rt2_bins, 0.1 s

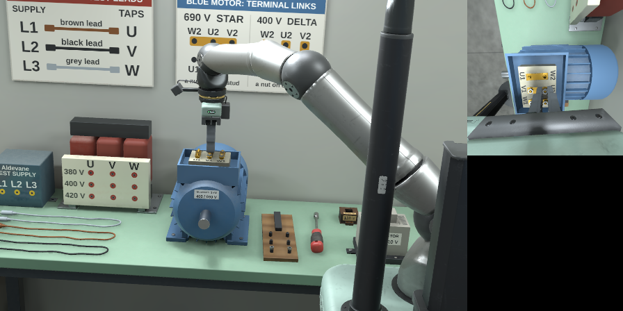R 441 489 243, 0 0 -100, 100 8 0, 9. Camera -1182 352 800, 94 5 -34, 6 -100 4

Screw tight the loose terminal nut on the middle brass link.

0 128 128 128 128 128 99 255
